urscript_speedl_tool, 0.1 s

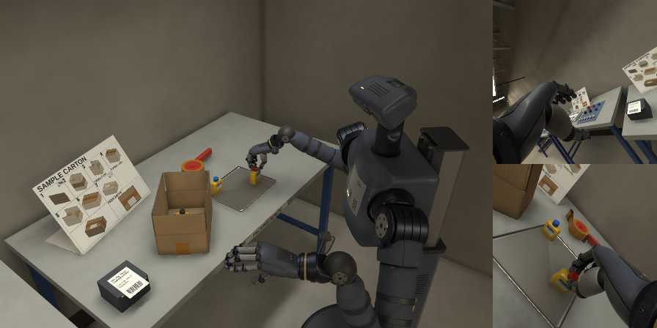R 19 996 1526, -13 99 4, -94 -14 30, 15, tips 15 32 124, 21 60 126, 4 63 125, -13 55 122, -28 58 109. L -22 725 680, -73 67 13, 66 75 -11, 72, tips 15 -3 125, 21 -90 126, 4 -90 126, -12 -91 122, -27 -91 108. Base. Camera 1088, -1 54 84, 100 2 0

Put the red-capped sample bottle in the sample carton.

speedl(in_tool([0.087, 0.079, -0.164, 0.01, 0.07, -0.43]), a=5) # right
rq_move(254) # right
set_thumb([0.009, 0.010, 0.000]) # right
set_index([0.000, 0.000, 0.000]) # right
set_middle([0.000, 0.000, 0.000]) # right
set_ring([0.000, 0.000, 0.000]) # right
set_little([0.000, 0.000, 0.000]) # right
speedl(in_tool([0.000, 0.000, 0.000, 0.00, 0.00, 0.00]), a=5) # left
rq_move(62) # left
set_thumb([0.000, 0.000, 0.000]) # left
set_index([0.000, 0.000, 0.000]) # left
set_middle([0.000, 0.000, 0.000]) # left
set_ring([0.000, 0.000, 0.000]) # left
set_little([0.000, 0.000, 0.000]) # left
set_base([0.000, 0.000, 0.00])
